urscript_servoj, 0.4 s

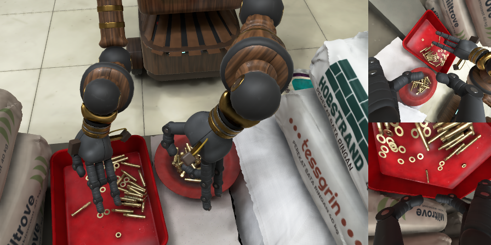R joints 28 1 97 -19 -106 -44, 632 -314 233, 29 -32 -90, 81 59 6, 22, tips 0 -21 129, 23 99 133, 0 19 131, -23 99 133. L joints 74 -19 32 28 -101 69, 703 -99 386, -10 -52 -85, -69 -58 44, 22, tips 0 21 129, 23 -101 131, 0 -19 131, -23 -101 131. Torso joints 65. Camera 1101 -125 992, -63 6 -77, 11 99 -1
servoj([0.4880, 0.0111, 1.6887, -0.3241, -1.8489, -0.7606]) # right
rq_move(211) # right
set_thumb([0.000, -0.021, 0.129]) # right
set_index([0.023, 0.099, 0.133]) # right
set_middle([0.000, 0.019, 0.131]) # right
set_ring([-0.023, 0.099, 0.133]) # right
servoj([1.2941, -0.3267, 0.5578, 0.4818, -1.7674, 1.2123]) # left
rq_move(210) # left
set_thumb([0.000, 0.021, 0.129]) # left
set_index([0.023, -0.101, 0.131]) # left
set_middle([0.000, -0.019, 0.131]) # left
set_ring([-0.023, -0.101, 0.131]) # left
set_torso([0.065])

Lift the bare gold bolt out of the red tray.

servoj([0.5015, 0.0110, 1.6993, -0.3268, -1.8709, -0.7688]) # right
set_thumb([0.000, -0.020, 0.130]) # right
set_index([0.023, 0.103, 0.128]) # right
set_ring([-0.023, 0.103, 0.128]) # right
servoj([1.3140, -0.3262, 0.5488, 0.4891, -1.7761, 1.2198]) # left
set_index([0.023, -0.104, 0.128]) # left
set_ring([-0.023, -0.104, 0.128]) # left
set_torso([0.023])
